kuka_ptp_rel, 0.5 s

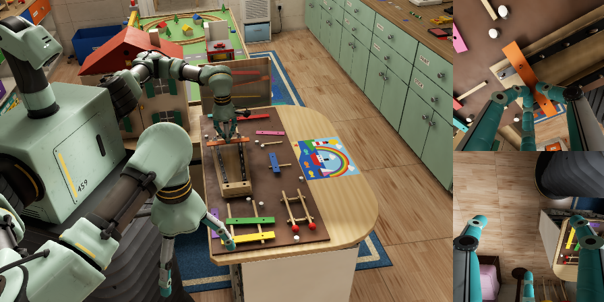R joints 103 36 -77 111 -121 132 120, 427 -148 299, 0 0 -100, 0 100 0, 142, tips 0 -82 147, 71 41 147, -71 41 147. L joints 115 113 -121 120 -136 105 -87, 225 551 61, 2 1 -100, 44 -90 0, 7, tips 0 23 146, 5 -3 146, -5 -3 145. Torso joints 339. Base. Camera 701 -541 863, -33 74 -59, 93 35 -7

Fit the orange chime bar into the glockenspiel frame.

L: PTP_REL {A1 -0.53, A2 0.09, A3 1.16, A4 0.26, A5 0.13, A6 0.70, A7 -0.37}
L: GRIP(0.0)
L: SET_thumb({thumb_x 0.0, thumb_y 16.8, thumb_z 8.1})
L: SET_index({index_x 27.3, index_y -15.9, index_z 17.2})
L: SET_middle({middle_x -28.1, middle_y -16.0, middle_z 17.1})
